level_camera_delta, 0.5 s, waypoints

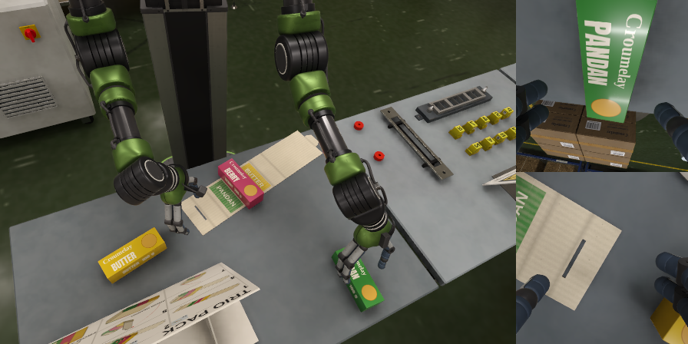R -116 790 414, 23 97 -7, -26 -1 -97, 91, tips 0 -55 145, 12 53 146, -12 53 147. L 313 778 270, 3 90 -44, 94 13 32, 92, tips 0 55 145, 12 -54 147, -12 -54 147. Base. Camera 857, 6 82 57, 100 -8 0

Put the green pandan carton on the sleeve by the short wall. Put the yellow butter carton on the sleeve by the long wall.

R460487470526575502501t500500500i500500500m500500500 L500500500500500500501t500500500i500501500m500501500 B500500500
